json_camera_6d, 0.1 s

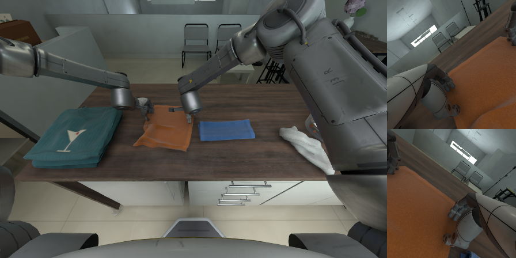R -23 -65 732, -2 60 80, 4 -80 60, 42, tips 14 22 134, 25 80 135, 7 80 135, -11 80 132. L -254 -80 746, 3 60 80, -10 80 -59, 42, tips 14 -21 134, 25 -80 135, 6 -80 135, -11 -81 132. Base. Head 0 49. Camera 1379, 0 -66 -75
{"right": {"position": [-0.023, -0.065, 0.732], "rotation": [-0.999, -0.046, 0.005, 0.039, -0.802, 0.595], "gripper": 0.042, "thumb": [0.014, 0.022, 0.134], "index": [0.025, 0.080, 0.135], "middle": [0.007, 0.080, 0.135], "ring": [-0.011, 0.080, 0.132]}, "left": {"position": [-0.254, -0.080, 0.746], "rotation": [0.994, 0.061, -0.088, -0.102, 0.800, -0.592], "gripper": 0.042, "thumb": [0.014, -0.021, 0.134], "index": [0.025, -0.080, 0.135], "middle": [0.006, -0.080, 0.135], "ring": [-0.011, -0.081, 0.132]}, "base": [0.000, 0.000, 0.000], "head": [0.001, 0.849]}

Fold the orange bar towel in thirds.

{"right": {"position": [-0.023, -0.062, 0.735], "rotation": [-0.999, -0.046, 0.004, 0.039, -0.803, 0.595], "gripper": 0.042, "thumb": [0.014, 0.022, 0.134], "index": [0.025, 0.080, 0.135], "middle": [0.007, 0.080, 0.135], "ring": [-0.011, 0.080, 0.131]}, "left": {"position": [-0.253, -0.077, 0.749], "rotation": [0.994, 0.061, -0.088, -0.101, 0.800, -0.591], "gripper": 0.042, "thumb": [0.014, -0.021, 0.134], "index": [0.025, -0.080, 0.135], "middle": [0.006, -0.080, 0.136], "ring": [-0.011, -0.081, 0.131]}, "base": [0.000, 0.000, 0.000], "head": [0.002, 0.849]}
